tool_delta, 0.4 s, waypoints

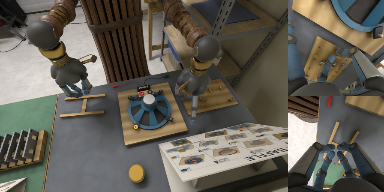R -313 518 387, 0 100 0, -30 0 -95, 17, tips 0 -18 179, 18 0 179, 0 18 178, -18 0 179. L 190 584 382, 0 100 0, -100 0 4, 11, tips 0 16 179, 146 0 157, 0 -16 179, -145 0 159. Base. Camera 621, -3 83 56, 100 4 0

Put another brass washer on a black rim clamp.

R500500500t500500500i500500500m500500500r500500500 L500500514500501500499t500500500i500500500m500500500r499500499 B500500500
